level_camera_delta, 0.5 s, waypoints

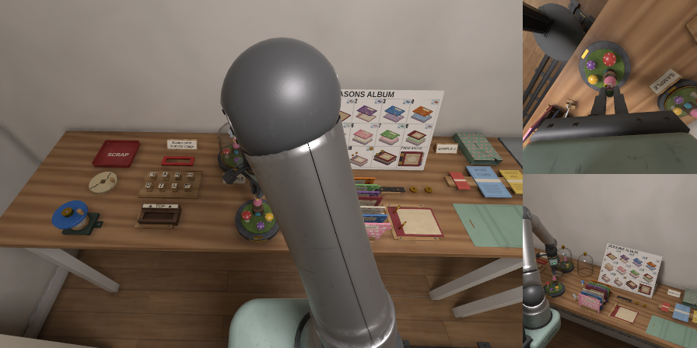R -12 620 422, 0 100 0, -71 0 70, 13. Base. Head 0 52. Camera 767, 0 78 62, 100 0 0

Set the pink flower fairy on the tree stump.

R500511500500500500487 B500500500 E500500
